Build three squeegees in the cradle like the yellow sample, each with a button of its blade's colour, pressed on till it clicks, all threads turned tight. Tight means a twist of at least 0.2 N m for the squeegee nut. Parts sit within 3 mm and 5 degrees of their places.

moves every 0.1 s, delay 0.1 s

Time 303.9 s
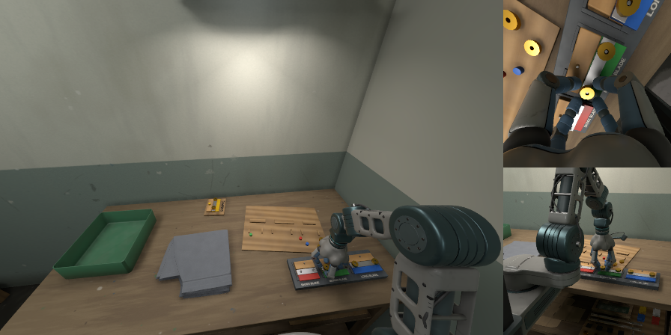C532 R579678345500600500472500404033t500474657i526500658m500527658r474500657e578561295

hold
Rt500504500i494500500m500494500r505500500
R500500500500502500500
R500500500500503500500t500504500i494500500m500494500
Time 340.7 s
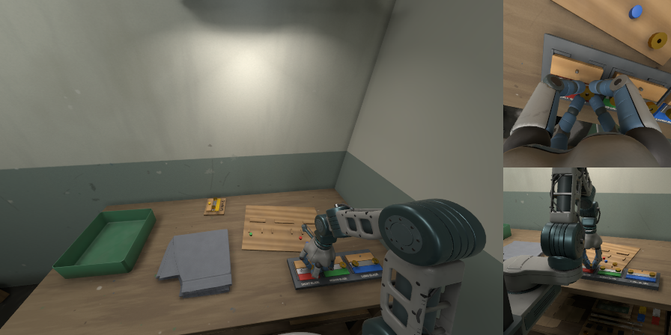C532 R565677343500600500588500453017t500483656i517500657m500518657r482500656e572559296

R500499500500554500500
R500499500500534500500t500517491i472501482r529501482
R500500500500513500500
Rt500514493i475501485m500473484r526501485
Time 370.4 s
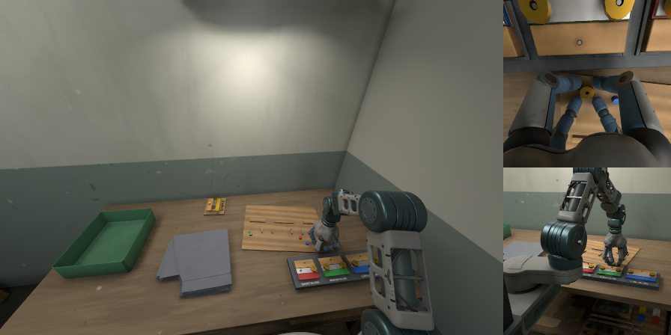C532 R583685373500600500424500566033t500474657i527500658m500526658r473500658e579572319

hold
Rt500505500i494500500m500494500r505500500
hold
Rt500505500r506500500
Rt500502499i496500498m500496498r504500498
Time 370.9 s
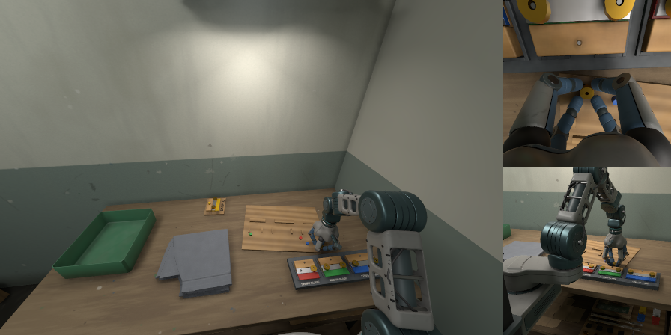C532 R583685373500600500424500566025t500478657i522500658m500522658r477500658e579572319

R500498500t500505498i491500496m500490496r509500496
R500488500t500501500i499500500m500499500r501500500
R498478498500498500500t500502500i496500499m500496499r503500499
R493474493500492500500t500506498i490500496m500490496r510500496
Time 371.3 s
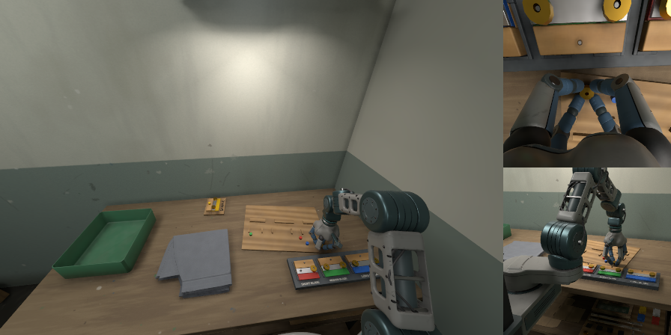C532 R583680373500600500424500565021t500479657i520500657m500519658r480500657e579570317

R487475488500483500500t500510495i484500492m500484492r516500492
R482481483499473500500t500507496i488500494m500488494r512500494
R480488481499465500500t500505497i491500495m500491495r509500496
R479494480500461500500t500503499i493500497m500492496r507500497
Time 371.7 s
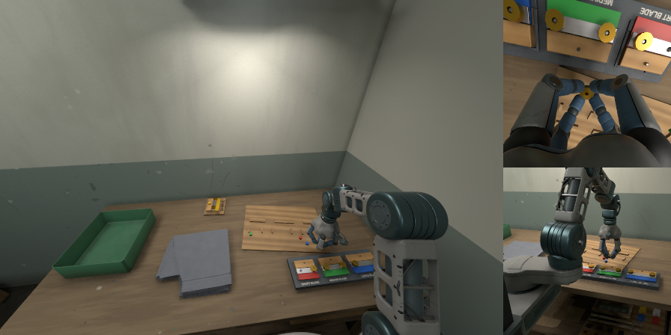C532 R576672367500600500406500533018t500481656i519500657m500518657r481500657e576564308

R479497479500460500500t500504498i491500496m500491495r508500496
R478499479500461500500t500506497i489500494m500488494r511500494
R478499480499461500500m500489495r511500495
R478500479499461500500t500507497i488500494m500488494
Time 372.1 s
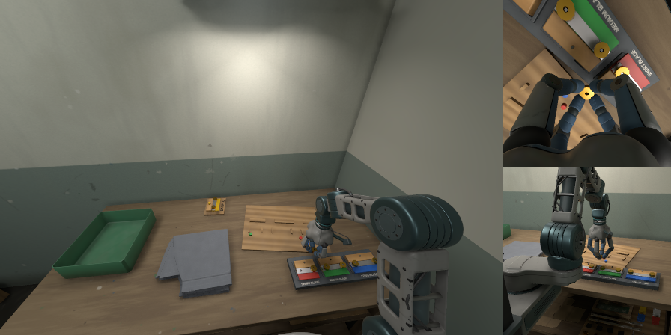C532 R567672358500600500403500475018t500481656i519500656m500518657r481500656e573561302

R478500479500461500500t500508496i486500493m500486492r514500493
R478500479500461500500t500509496i485500493m500484492r516500492
R478500479499460500500
R478501479499460501500i484500492m500484492e495499486
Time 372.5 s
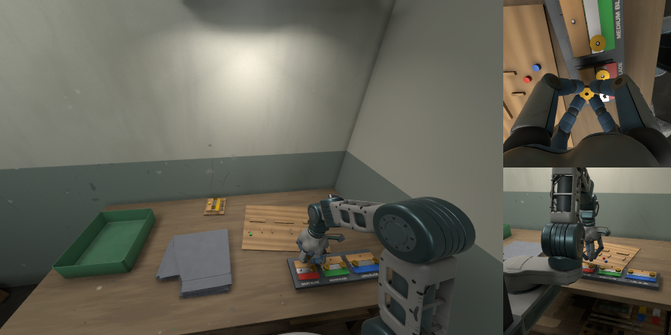C532 R559672350500600500427500431018t500481656i518500656m500518657r481500656e571559297

R478501479500463501500
R480502480500474500500i485500492m500485492
R483503484500487500500r515500492
R490503491499495500500
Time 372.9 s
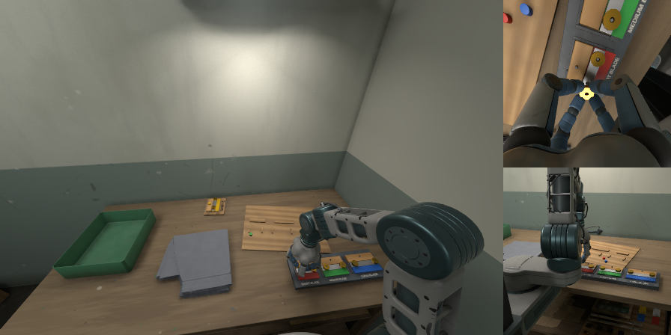C532 R549673341500600500466500406018t500481656i518500656m500518657r482500656e569558292

hold
hold
hold
hold
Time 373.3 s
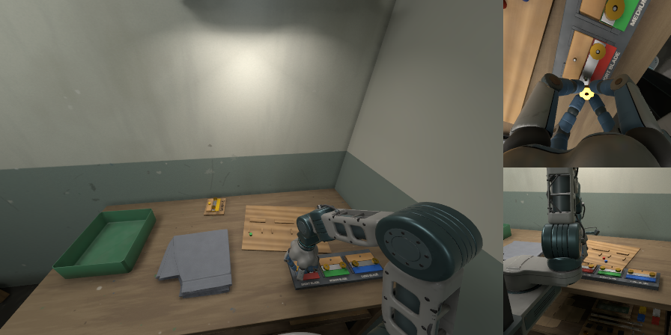C532 R548673340500600499468499405018t500481656i518500656m500518657r482500656e568558292

R505501503
R509502506
R509503506
R506503503501500500500
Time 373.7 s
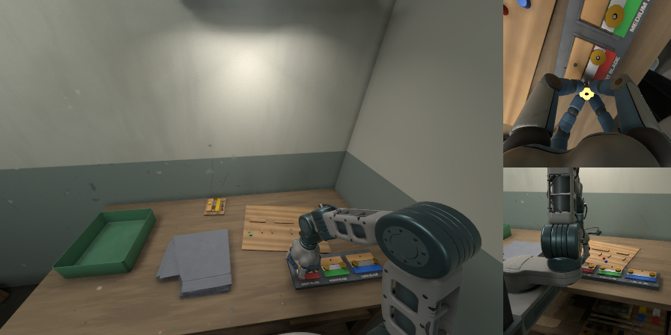C532 R551674342500600499468499405018t500481656i518500656m500518657r482500656e569559293

R503503501
R501503500
R500504501
R499505501
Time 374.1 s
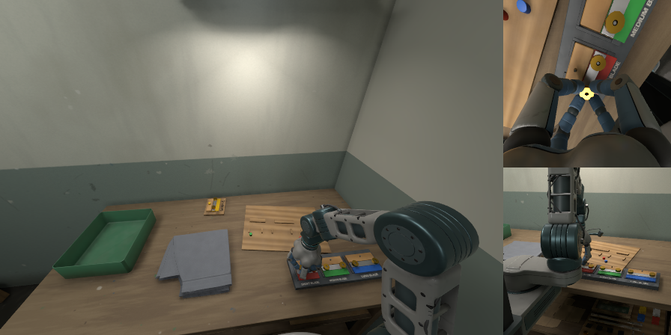C532 R551676342500600500468500405018t500481656i518500656m500518657r482500656e569559294

R499505500
R500505499
R500505500
hold
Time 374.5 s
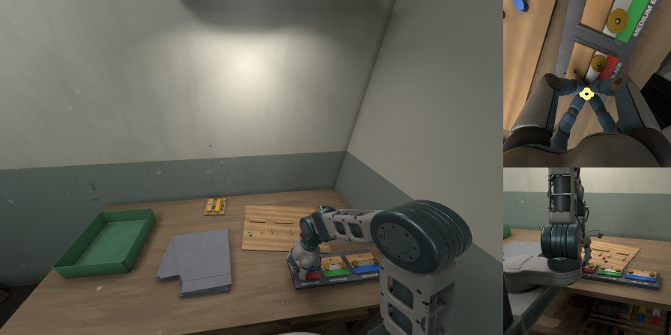C532 R551677342500600500468500405018t500481656i518500656m500518656r482500656e568560295

hold
R500499500500506500500t500511495i481499490m500481490r519499490
R500499500500512500500t500517491i473499484m500474484r526499484
R500500500500521500500i472499483m500473483r527499483
